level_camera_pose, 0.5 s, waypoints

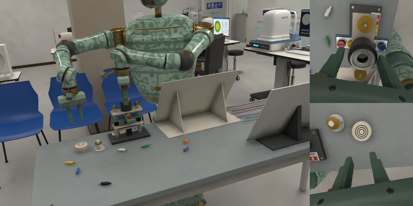R -384 467 1130, 5 100 -4, -89 3 -46, 31. L -165 409 1196, -1 100 1, -20 -1 98, 62. Base. Camera 603, -2 34 94, 100 7 0
R404617533505600496411503454031 L459602549499600501480499598062 B500500500

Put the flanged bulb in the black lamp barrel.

R426626523529594484451500413032 L462592547499600500480500598062 B500500499
